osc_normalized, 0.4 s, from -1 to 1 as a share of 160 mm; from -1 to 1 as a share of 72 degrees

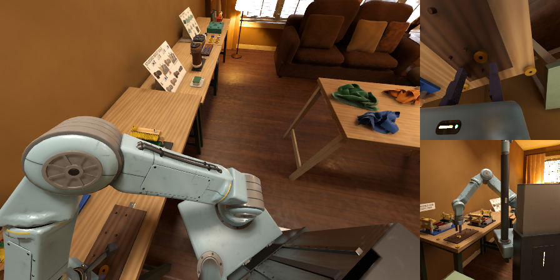R 87 490 870, 1 0 -100, -81 -58 0, 44. Camera 4 150 1463, 52 -28 -81, -47 -88 0

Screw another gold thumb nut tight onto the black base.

[-0.010, 0.001, -0.008, -0.001, 0.004, 0.005, -0.22]
